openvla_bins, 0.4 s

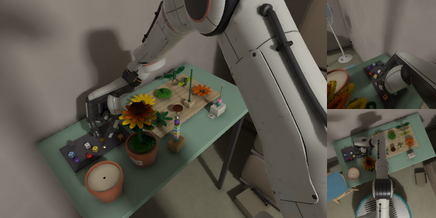R -198 79 731, -9 97 22, -98 -12 15, 3, tips 21 48 176, 23 84 178, 9 62 105, -14 57 94, -30 56 85. Base. Camera 1368, -2 -74 -67

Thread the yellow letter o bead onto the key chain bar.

124 132 126 128 128 128 6 128 128 128 128 128 128 128 128 128 128 128 128 128 128 128 128 128 128
